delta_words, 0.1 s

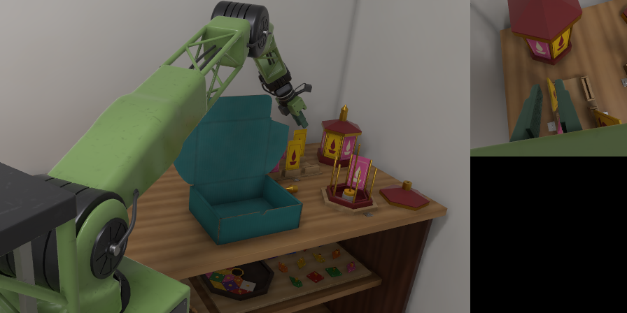R 302 531 1603, 56 79 25, 46 -5 -89, 22. Base. Camera 681, 4 39 92, 100 -9 0

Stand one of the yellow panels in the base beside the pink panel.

R down 2 near 1 tipaway 0 B500500500
